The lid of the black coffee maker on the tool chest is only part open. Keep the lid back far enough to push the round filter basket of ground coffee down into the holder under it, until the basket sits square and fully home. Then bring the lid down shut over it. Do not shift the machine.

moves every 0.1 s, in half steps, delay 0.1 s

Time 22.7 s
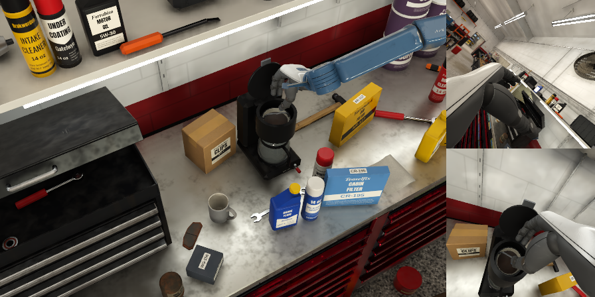C550 R540788550473595512478481596046t521533677i533600678m509600678r486557594l470556584e672705536 L619714290445494583579528554137t521515675i530352677m506351678r482350673l460353646e727827260

R508422484536486496500
R505424489536486496500
R499426498534486495500
R488430524532486497500
R475440550528488497500
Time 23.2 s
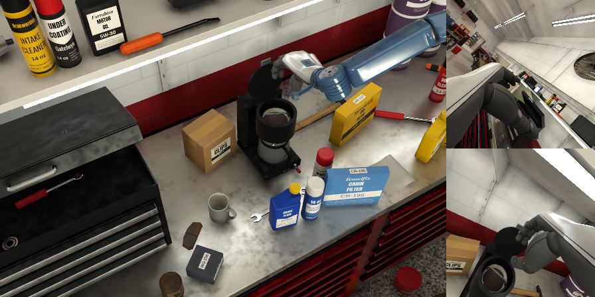C550 R540769548473589538466455582046t521533677i533600678m509600678r486557594l470556584e673693529 L619714290445494583579528554137t521515675i530352677m506351678r482350673l460353646e727827260

R464460573520492498500
R461480583513496501500
R469514570
R480538547502498503500
R494550522
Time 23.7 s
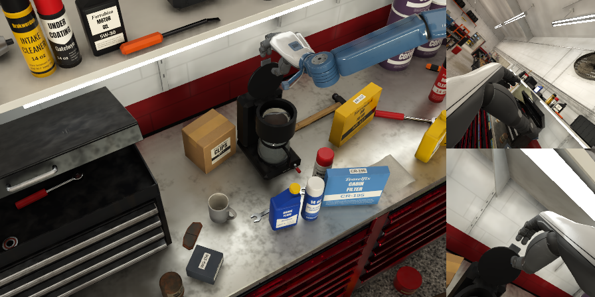C550 R530762566473583549459444572046t521533677i533600678m509600678r486557594l470556584e669694527 L619714290445494583579528554137t521515675i530352677m506351678r482350673l460353646e727827260

R505544504
R509526496
hold
hold
hold
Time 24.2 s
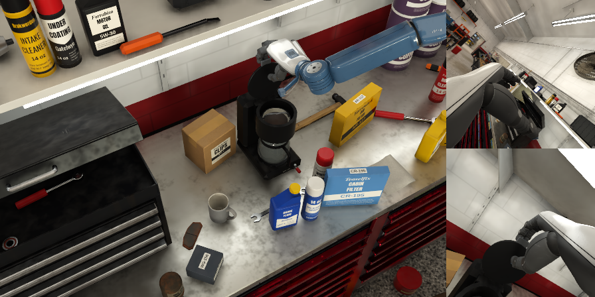C550 R529771569471582550459443571046t521533677i533600678m509600678r486557594l470556584e666699528 L620714290445494583579528554137t521515675i530352677m506351678r482350673l460353646e727827260

R515498479e494506499
R527500458
R535500440497500500500
R543500429496500498500
R546508424495500496500
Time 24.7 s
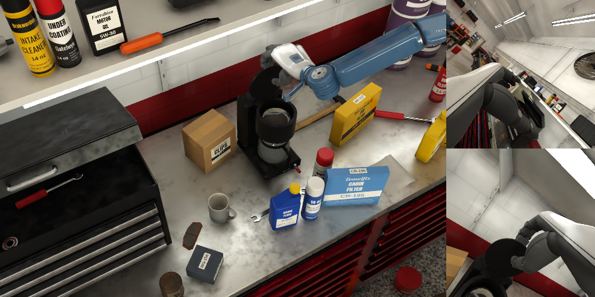C550 R534772560471582549459443572046t521533677i533600678m509600678r486557594l470556584e670695528 L619714290445494584579528554137t521515675i530352677m506351678r482350673l460353646e727827260

R543516427495500496500
R539528432494502495500
R537540436494502495500
R534548441495500496500
R533554447495500496500
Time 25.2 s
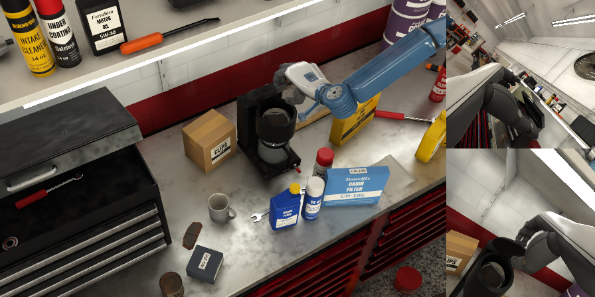C550 R544779541473585546458447574046t521533677i533600678m509600678r486557594l470556584e670693526 L620714290445494583579528554137t521515675i530352677m506351678r482350673l460353646e727827260

R530562453494500495500
R528566457
R523570464495500496500
R519570471495500496500
R513560483495500496500
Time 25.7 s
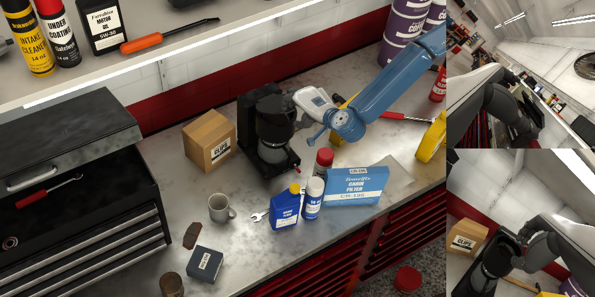C550 R550795531475587543457450575046t521533677i533600678m509600678r486557594l470556584e665698527 L619714290445494583579528554137t521515675i530352677m506351678r482350673l460353646e727827260

R509544491
R508532494497500500500
R508524497e486528508
R508510497
R506502498
